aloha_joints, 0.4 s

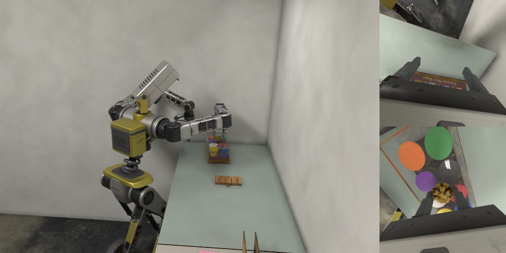R joints 96 31 -99 73 96 -86 14, 545 -186 120, 1 0 -100, 46 -89 0, 47. L joints 113 4 -114 89 115 -70 23, 411 -39 133, 0 0 -100, 79 61 0, 104. Torso joints 319. Base. Camera -1139 -1236 938, 74 57 -35, 61 -79 2
[1.973, 0.064, -1.984, 1.553, 2.010, -1.221, 0.409, 0.95, 1.677, 0.546, -1.729, 1.276, 1.682, -1.494, 0.245, 0.43, 0.319, 0.000, 0.000, 0.000]

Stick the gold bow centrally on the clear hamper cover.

[1.973, 0.063, -1.984, 1.553, 2.010, -1.221, 0.409, 0.95, 1.673, 0.540, -1.731, 1.269, 1.679, -1.496, 0.244, 0.34, 0.319, 0.000, 0.000, 0.001]
